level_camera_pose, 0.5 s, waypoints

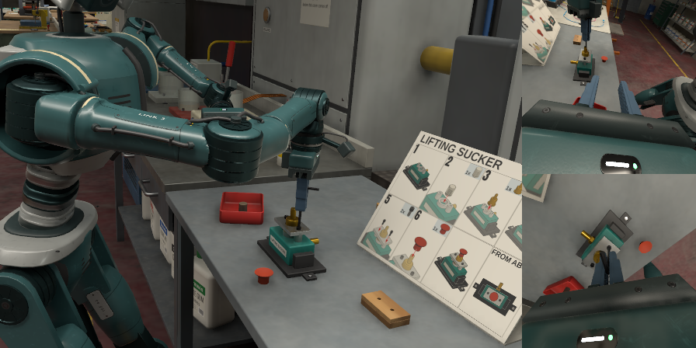R 103 408 1064, -1 100 1, -23 1 -97, 4. L -61 346 1308, 22 35 -91, -97 0 -23, 36. Base. Camera 547, 1 31 95, 100 -5 0
R526602516499600501477501403004 L485587577522535409403500477036 B500500500

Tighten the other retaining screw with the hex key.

R526602516499600501467501406000
